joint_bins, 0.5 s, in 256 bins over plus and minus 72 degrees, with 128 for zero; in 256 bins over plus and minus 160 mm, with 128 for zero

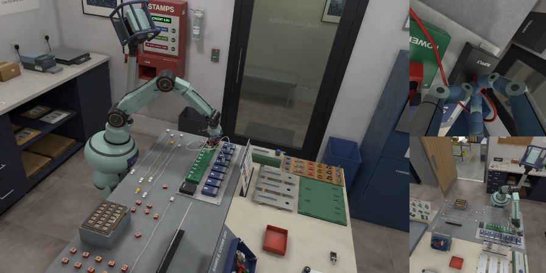R joints -16 36 89 39 46 -102, 515 279 943, -1 51 -86, 0 86 51, 4, tips 0 -5 141, 14 0 145, -11 3 146. Torso joints 274. Base. Camera 885 -1425 2023, -21 82 -53, 95 30 8

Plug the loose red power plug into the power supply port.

128 128 129 128 127 128 54 128 108 136 152 142 142 102 144 142 128 128 128 128
